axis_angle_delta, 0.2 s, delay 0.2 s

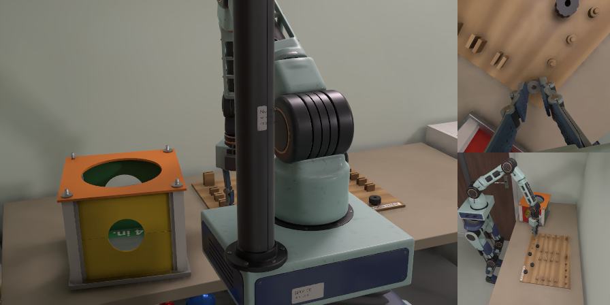R 518 -51 45, 0 2 -100, -62 -78 -1, 23. Base. Camera -793 415 696, 89 -30 -33, -33 -94 -2

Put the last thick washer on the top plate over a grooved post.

position: 0.4 1.8 9.1; rotation: -0.01 0.06 -1.00 3.2; gripper: 0.0
base: 0.0 0.0 0.0
